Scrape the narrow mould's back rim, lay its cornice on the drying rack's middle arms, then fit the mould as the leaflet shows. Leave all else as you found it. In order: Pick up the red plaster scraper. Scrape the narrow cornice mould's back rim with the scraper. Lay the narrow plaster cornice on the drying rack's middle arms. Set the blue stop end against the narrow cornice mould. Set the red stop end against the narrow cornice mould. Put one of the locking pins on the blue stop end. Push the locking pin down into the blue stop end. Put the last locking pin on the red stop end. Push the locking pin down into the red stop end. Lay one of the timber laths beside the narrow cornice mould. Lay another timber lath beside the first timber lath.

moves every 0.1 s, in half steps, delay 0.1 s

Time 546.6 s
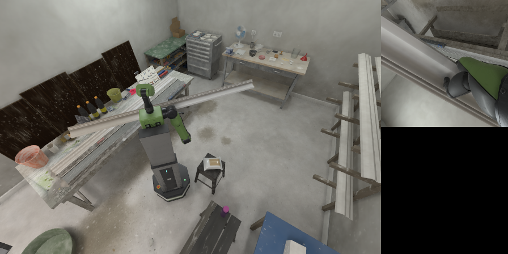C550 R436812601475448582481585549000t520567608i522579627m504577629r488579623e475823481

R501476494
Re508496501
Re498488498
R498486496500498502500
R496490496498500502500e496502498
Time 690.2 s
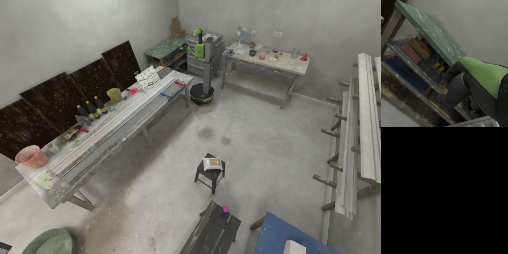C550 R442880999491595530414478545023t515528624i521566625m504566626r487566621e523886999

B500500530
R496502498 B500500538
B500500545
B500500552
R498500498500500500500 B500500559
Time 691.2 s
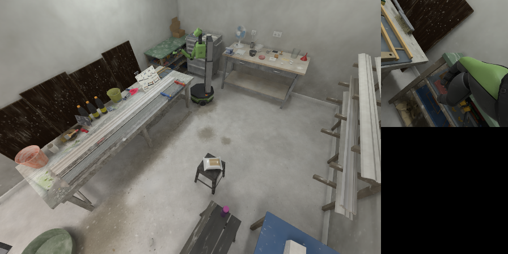C550 R406880999480595524403478508023t515528624i521566625m504566626r487566621e494886999

B500500580
B500500581
B500500582
B500500582
B500500579
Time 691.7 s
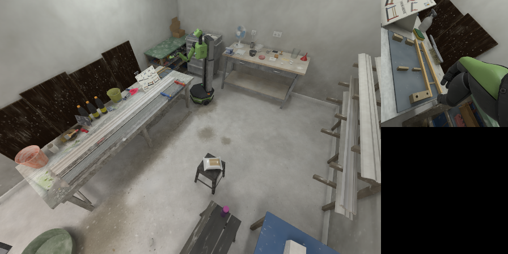C550 R393880977474595517405478478023t515528624i521566625m504566626r487566621e476886999

B500500576
B500500573
B500500568
B500500563
B500500558
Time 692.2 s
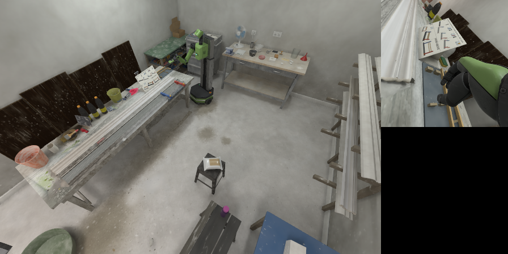C550 R395880935470595509415478453023t515528624i521566625m504566626r487566621e464886988

B500500551
B500500544
B500500536
R500500502 B500500529
B500500521
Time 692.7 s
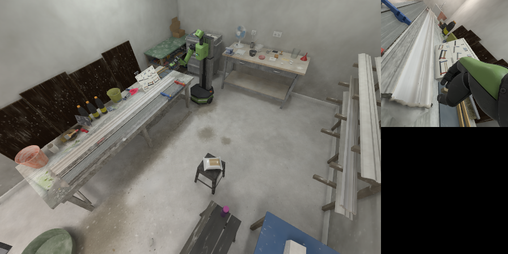C550 R401880909469595504424478439023t515528624i521566625m504566626r487566621e460886973

B500500513
hold
hold
R496500502500502500500 B500500500
R473502514496514498500
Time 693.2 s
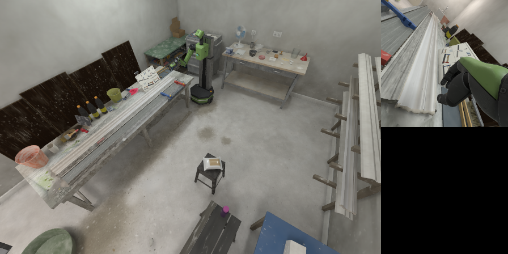C550 R403880904469595503426478436023t515528624i521566625m504566626r487566621e460886969

R448506528492528495500
R437508537492534495500
R435506540492534495500
R437506541492534495500
R439506543492534495500
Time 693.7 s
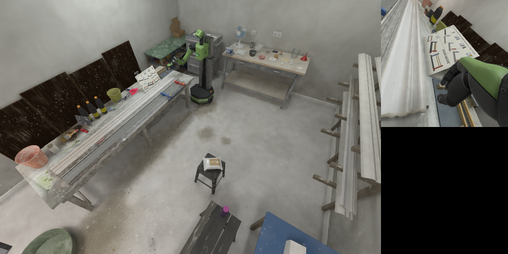C550 R389882912475597503411478460023t515528624i521566625m504566626r487566621e452882975

R442508545492534497500
R444510547492534497500
R444510549492536495500
R446510549492536495500
R448508551494534497500
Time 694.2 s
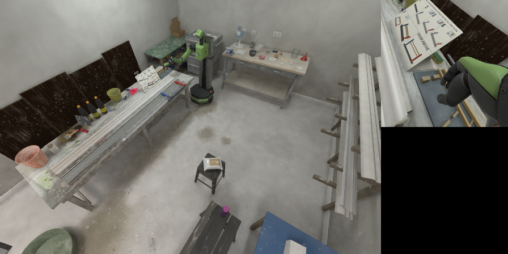C550 R373884925481598503402481493023t515528624i521566625m504566626r487566621e445875980

R450508552494534497500
R452508554494534497500
R455510556494536497500
R457512556494536497500
R457510558494534497500
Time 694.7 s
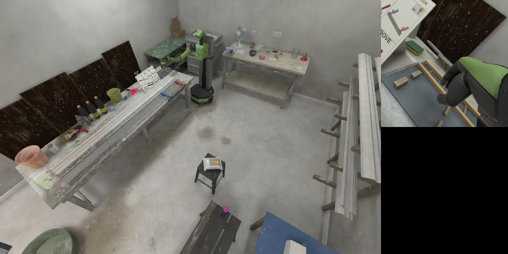C550 R359888938486599501405486527023t515528624i521566625m504566626r487566621e439869982

R461512559494534497500
R463514561494534497500
R467518561494534497500
R473516558496532496500
R485510537498520498500
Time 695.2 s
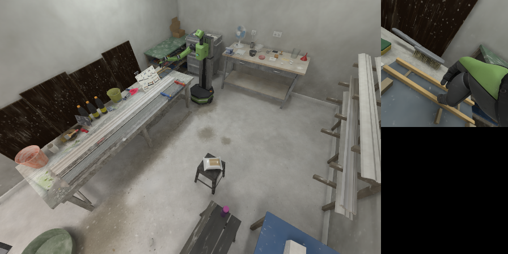C550 R349892954490600499418493557023t515528624i521566625m504566626r487566621e434863983

R497502514
hold
R502498500500500500500
hold
R500504498
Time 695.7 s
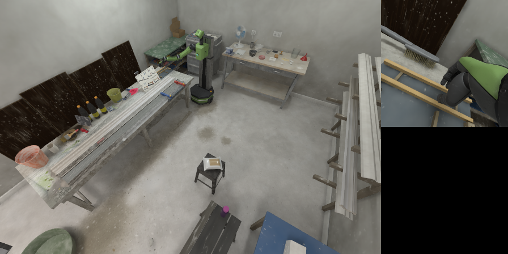C550 R348893957491600499422493562023t515528624i521566625m504566626r487566621e433862983

R492524495498498498500
R485546489496494496500
R483558485496494494500
R485558485494494497500
R493550491
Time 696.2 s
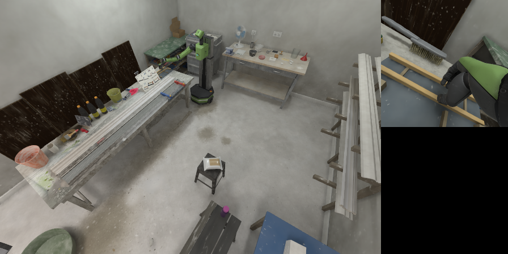C550 R345903955494600496420498560023t515528624i521566625m504566626r487566621e433862979

R500544498496498500500
R500536500
R500530500498500500500
R500522500498500500500
R502514500
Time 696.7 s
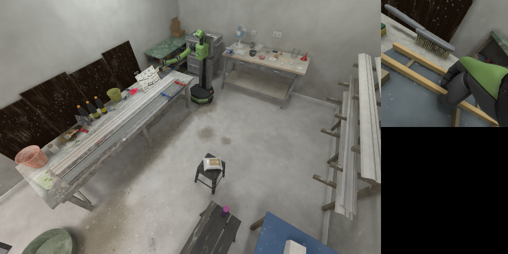C550 R344914954495600493419500558023t515528624i521566625m504566626r487566621e434864977

hold
R500502500
hold
hold
Rt500504500i500497500m500495499r500496500
Ri500496500m500494499
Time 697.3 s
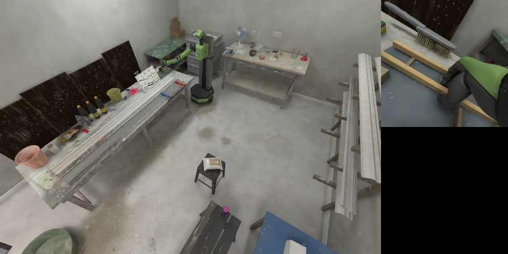C550 R344915954495600492419500558023t515528624i521566625m504566626r487566621e434864976

Rt500504500i500496500m500495500r500495500
Rt500504500i500496500m500496500r500495500
Rt500504500i500496500m500496500r500495500
Rt500504500i500496500m500495500r500495500
Rt500499500i500496500m500501500r500495500
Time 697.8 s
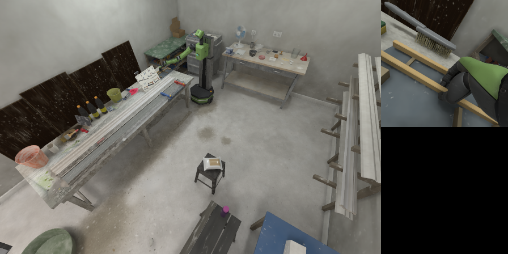C550 R344915954495600492419500558010t515533624i521559625m504558625r487558622e434864976

Ri500495500m500501500r501500500
Rt500503500i500499500m500499500r500499500
Rt501511498i500498499m500496499r500499499
Rt502517495i500495497m500494498r500498499
Rt502519493i499491496m501494497r501497499
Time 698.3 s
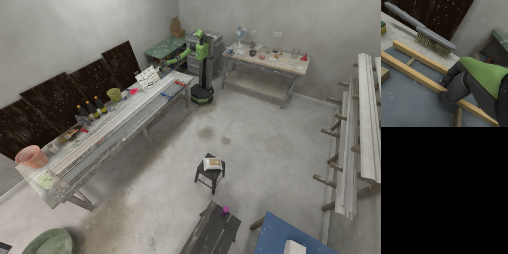C550 R344915954495600492419500558008t515534625i521557626m504557626r487557622e434864976

R500498500
R500486500500502502500i499490497m501493498
R500472500t501517494
R502452500504500500500m500493497r500496498
R502434500506500499500
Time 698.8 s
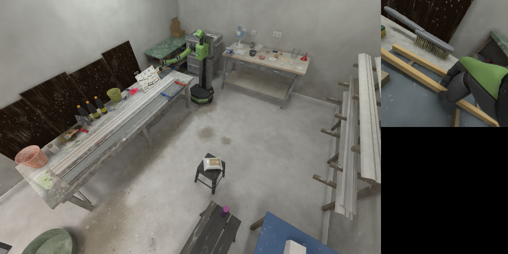C550 R344911954494600493419499559007t515535624i521557625m505557626r488557622e434864977

R500432500
R500442500504500498500r500499500
R500466500
hold
hold
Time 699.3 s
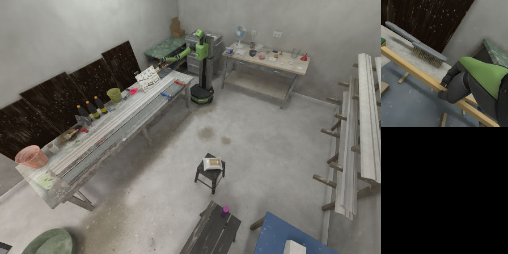C550 R344897954495600496419498559007t516535624i521557626m504556625r488555621e432860978

R536478493508490505500
R571456484515480511500
R591454478517474511500
R592464472515470509500
R581478461512468505500
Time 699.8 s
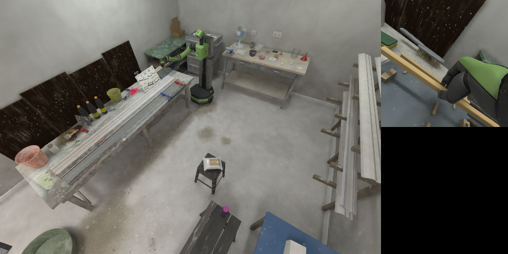C550 R359889951487599505412486545007t516535624i521557626m504556625r488555622e437866987

R568484454508466503500
R552492447506464501500
R537498441504464502500t499517494i500489496m500495498r500498499
R525502434502464502500
R516504428500464502500
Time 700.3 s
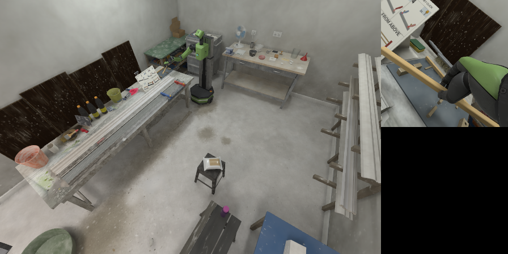C550 R374886938481598506403481512007t516535624i521557626m504556625r487555621e443872991

R516504428500464504500
R520504432502464504500
R533500435504464504500
R543498440506464503500
R556494449508466503500
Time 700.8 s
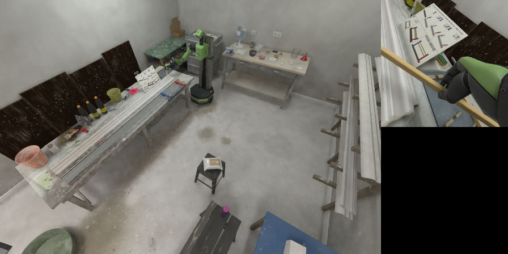C550 R380887920477597502405478478007t516535624i521557626m504556626r487555621e448878983

R567492458508466503500
R569488462510466505500
R567482462510466505500
R561476459510468505500
R552474455508468505500
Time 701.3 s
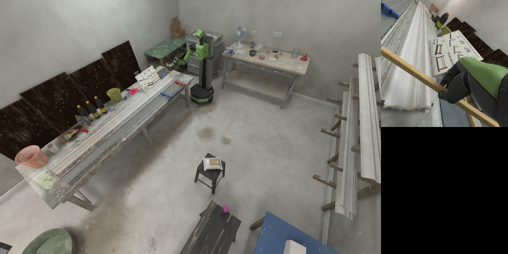C550 R397883910471596503418477447007t516535624i521557626m504556626r487555621e456884976

R532480469506480503500
R511494487
R502500498500498500500
hold
hold
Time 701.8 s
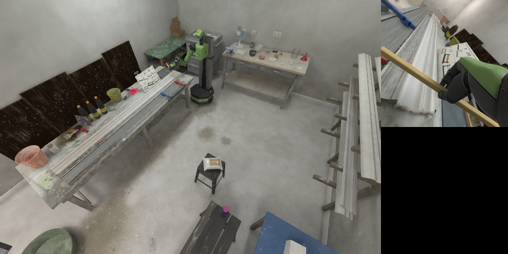C550 R403880905469595503426477436007t516535624i521557626m504556626r487555621e460886969

B500500505
B501500513
Rt498517494 B502500524
R500500496 B503500535
B503500544
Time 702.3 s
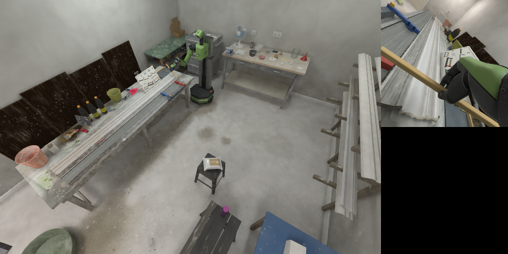C550 R406880897469595501430477433007t515535624i521557626m504556626r487555621e459886966

B503500552
B504500560
B505500566
R502500498 B506500571
B506500575
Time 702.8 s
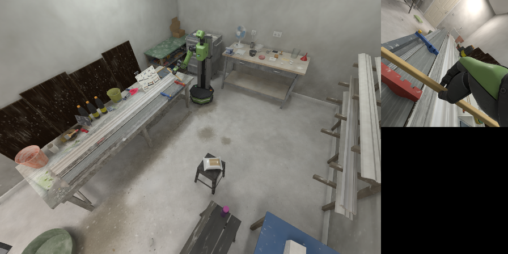C550 R422880866469595494446477419007t515535624i521557626m504556626r487555621e459886946

B505500578
B505500580
R502498500 B506500580
B506500577
R502500498500500500500 B506500574
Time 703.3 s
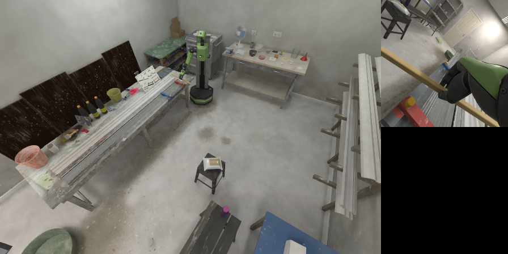C550 R454880831473595485473477406007t515535624i521557626m504556626r487555621e465886919

B505500570
R500498502 B505500565
B504500557
B504500549
B503500540
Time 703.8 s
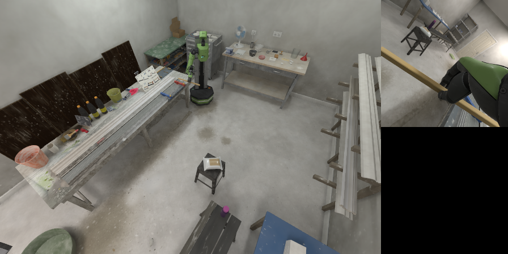C550 R487880810477595479497478403007t515535624i521557626m504556626r487555621e477886897

B502500531
R498500500 B502500520
R498500502 B501500510
R498500502
hold
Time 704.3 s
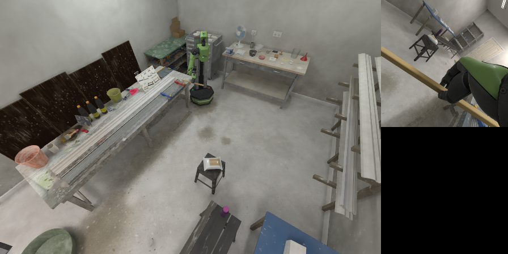C550 R499880805479595477505478403007t515535624i521557626m504556626r487555621e483886890

hold
hold
R496500498500502500500
R471500494500514496500t498517494i499488495m501494497
R445500489499528492500
R431500486499534490500
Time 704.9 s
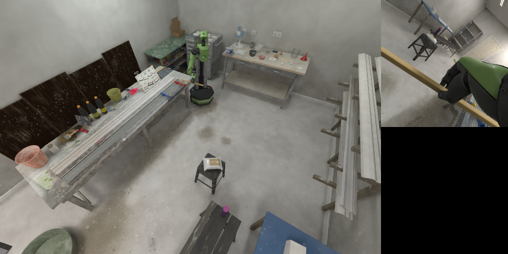C550 R496880804479595478500477403007t515535624i521557625m504556626r487555621e481886890

R429500486499536490500
R431498488499536490500
R429498490497536492500
R429498492497534492500
R431500494497534492500
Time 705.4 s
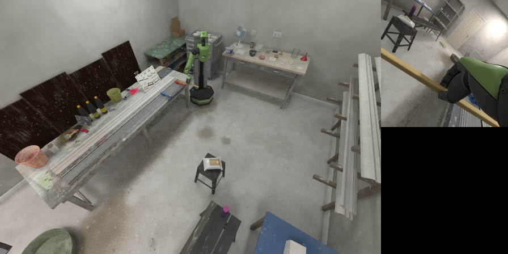C550 R478880801482597484466478409007t515534625i521556625m505556625r487556621e468879887

R431500496497536492500
R432500498497536492500
R432502498499536494500
R432504500499536494500
R434504504498536494500
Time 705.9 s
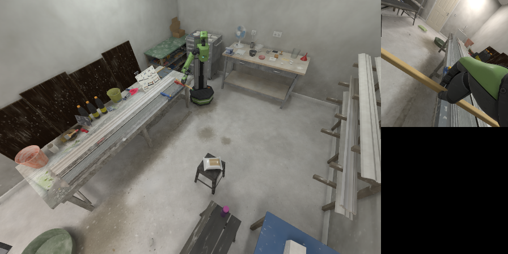C550 R459881799485598488435481426007t515534625i521556625m505556625r487556621e460872886

R434504506498536494500
R436506507499536494500
R439506509499534494500
R437506511498536496500
R439506511498536496500
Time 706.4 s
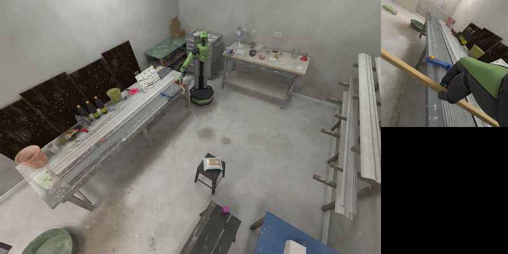C550 R442883800487599492413485453007t515534625i521556625m505556625r487556621e455867884

R439504513500536496500
R441504515500536496500
R441506517498536496500
R441506519498536496500
R442504521500536496500
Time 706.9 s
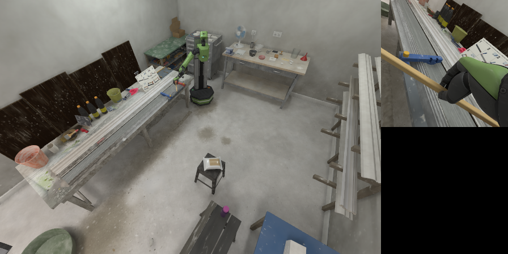C550 R425884803490599494402489485007t515534625i521556625m505556625r487556621e451861881

R444504523500536496500
R444504525498536498500
R446504529498536498500
R448504530500536496500
R449504532500536496500
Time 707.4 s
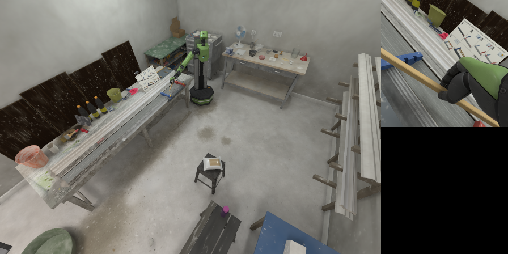C550 R409886809492600496402493520007t515534625i521556625m505556625r487556621e449856878

R451504534500536498500
R457504534500532498500
R474502522500520500500
hold
hold
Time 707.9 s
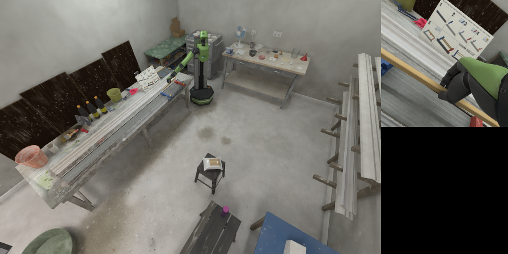C550 R397887817494600497412496548007t515534625i521556625m505556625r487556621e447850876

R502500500500500500500
Rt500518494r501498500
R500506498
R497538492496504498500
R497570486490510497500
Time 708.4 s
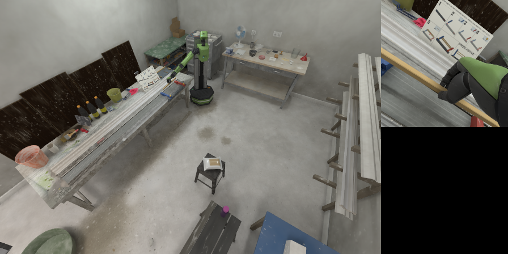C550 R397889817494600497412496548007t515534625i521556625m505556625r488556622e447851876

R497564490492508497500
R500542496
R500524500498500502500
R502516500498500502500
hold
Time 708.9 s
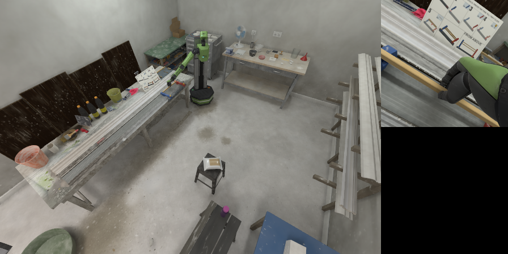C550 R397902815495600492415500552007t515534625i521556625m505556625r488556622e451853874

R500502500
hold
hold
R498502500503500492500
R494504501507500483500
R494504501505500488500
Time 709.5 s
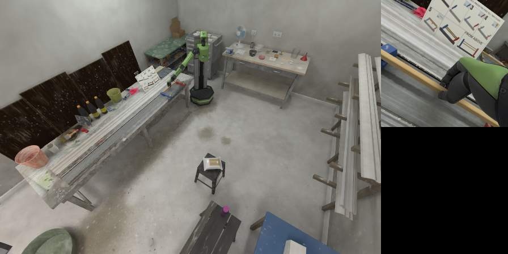C550 R397903815498600493415502552007t515534625i521556625m505556625r488556622e451852873

R496504502502500496500i499490496r500497499
R496506504
R496508504
R496508502
R496502502
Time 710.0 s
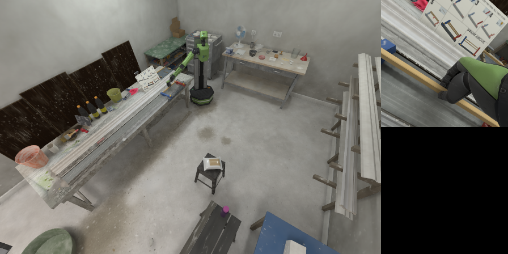C550 R396904816503600495415506552007t515534625i521556625m505556625r488555622e452849870

R498502502t501518494m499495498r501496498
R496504504
R496506504
R496506504m501496498r500498499
R496506504
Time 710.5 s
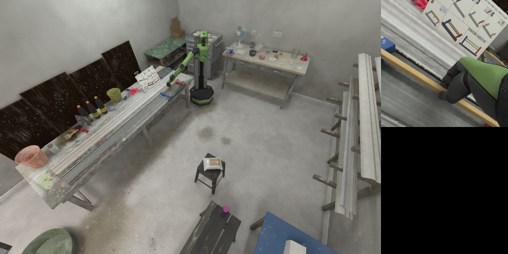C550 R395905816503600495415506552007t515533625i521555625m503555625r488555622e452849870

R496504502
hold
hold
R500506502
R502514500498502502500
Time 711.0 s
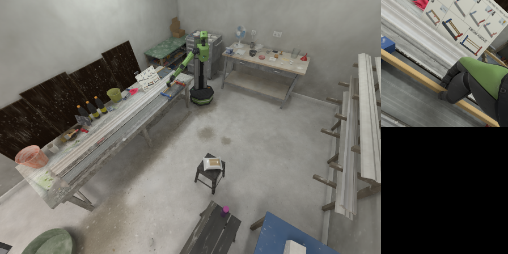C550 R395906816503600495415506552007t515533625i521555625m504555625r488555622e452849870

R502518500
R502516500498500502500
R504516498498500502500
R504514498498500502500
Rt501520493i499491497
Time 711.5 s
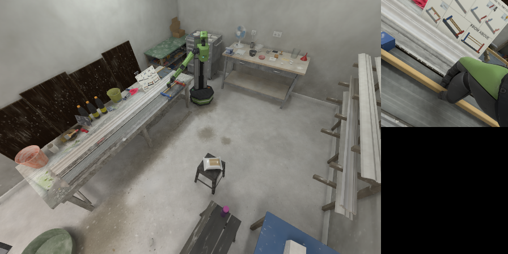C550 R396911816502600492415505553007t515533625i521555625m504556625r488555622e453851871

hold
R502506498500500500500
hold
Rt501514495i500493497m500497499r500498499
R502504498t500505499i500497499m500499500r500499500
R502502498t500499500i500501500m500501500r500501500
R502498498t500498500i500502500m500502500r500502500
R502492498t500497500i500503500m500503500r500504500
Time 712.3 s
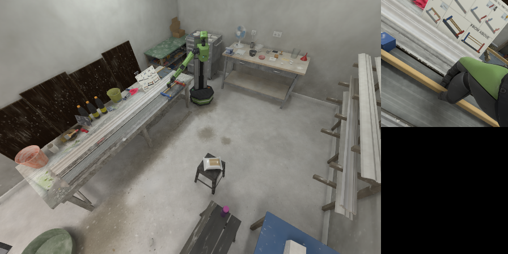C550 R396911816501600492415505552010t515532625i521557625m504557625r488556622e453852871

R500474500502500500500t500496500i500504500m500504500r500504500
R500454500502502500500t500493500i500509500m500509500r500509500
R500432500502502502500t500495500r500509500
R500424502504502502500i500505500
R500450502t501500500
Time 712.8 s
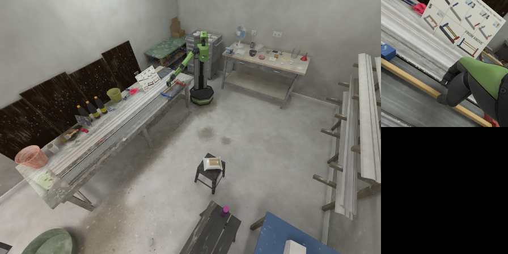C550 R396899815500600494415503553026t514526625i521567625m504567626r488567622e451850872

R500482500
hold
hold
hold
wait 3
R504500498500500500500
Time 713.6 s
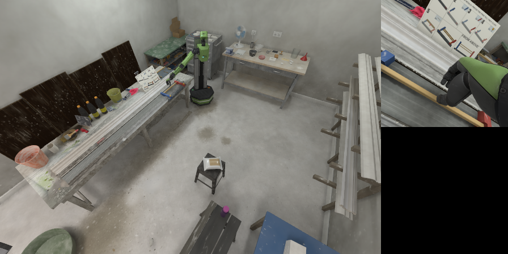C550 R396895816500600495416503554027t515526625i521567625m504568626r488568622e450848872

hold
hold
hold
R517496483500484502500t500505499i500499500m500499500r500498500
R535492467500470504500t500509498i500496499m500497499
